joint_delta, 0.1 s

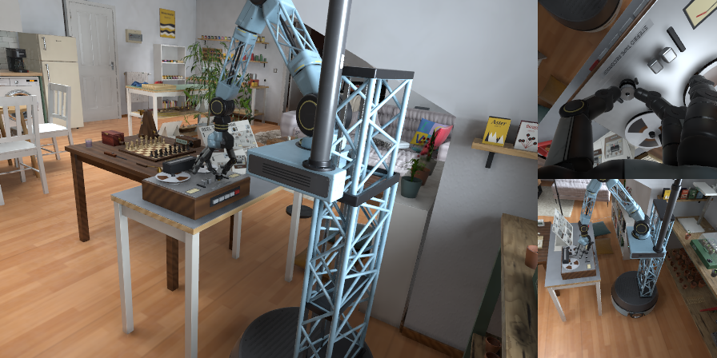R joints 13 36 11 128 -20 18 -34, 559 -31 148, 0 1 -100, 66 75 1, 21, tips 0 -23 175, 30 106 171, 0 21 177, -30 106 170. Torso joints 591. Base. Camera -507 1002 630, 57 -75 -33, -78 -63 8

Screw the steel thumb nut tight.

R445497439497606499674485t500511496i500496502m500481493r500492505 B500500500
